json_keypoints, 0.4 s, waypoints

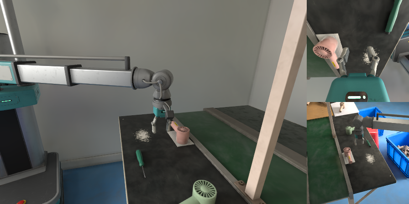R 726 659 830, 0 0 -100, -28 -96 0, 44. Camera 1156 355 1112, -81 50 -31, 52 85 1
{"arm": {"points": [725.6, 658.5, 949.6, 734.6, 689.2, 829.6, 716.7, 628.0, 829.6]}}

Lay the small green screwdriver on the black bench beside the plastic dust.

{"arm": {"points": [749.6, 552.9, 949.5, 758.3, 583.7, 829.6, 740.8, 522.3, 829.5]}}
